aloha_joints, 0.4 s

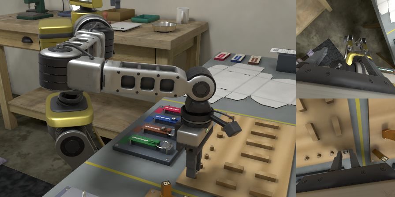R joints 84 116 -89 100 -88 85 -153, 210 -597 23, 0 0 -100, -68 -74 0, 23. L joints 14 130 43 127 -22 100 -124, 180 214 303, 0 0 -100, 0 -100 0, 110. Torso joints 422. Base. Camera -52 -1162 457, 24 89 -39, 96 -26 0
[0.244, 2.267, 0.756, 2.219, -0.392, 1.743, -2.169, 1.00, 1.463, 2.021, -1.556, 1.744, -1.538, 1.482, -2.678, 0.21, 0.422, 0.000, 0.000, 0.000]

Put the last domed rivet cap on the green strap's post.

[0.244, 2.267, 0.756, 2.220, -0.392, 1.742, -2.169, 1.00, 1.461, 2.021, -1.563, 1.744, -1.539, 1.473, -2.679, 0.08, 0.422, 0.000, 0.000, 0.000]
